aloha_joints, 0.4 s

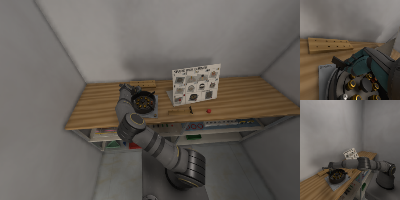R joints -65 65 -58 73 11 40 93, 614 220 93, 32 14 -94, 59 -80 8, 0, tips 12 32 104, 19 44 105, 4 44 105. Torso joints 525. Base. Camera 17 154 693, 65 -5 -76, -7 -100 0
[-1.141, 1.131, -1.004, 1.269, 0.190, 0.693, 1.622, 0.00, 0.012, 0.032, 0.104, 0.019, 0.044, 0.105, 0.004, 0.044, 0.105, 0.525, 0.000, 0.000, 0.000]

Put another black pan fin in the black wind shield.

[-1.136, 1.144, -0.999, 1.271, 0.194, 0.680, 1.629, 0.00, 0.014, 0.052, 0.095, 0.017, 0.032, 0.100, 0.004, 0.036, 0.100, 0.525, 0.000, 0.000, 0.000]
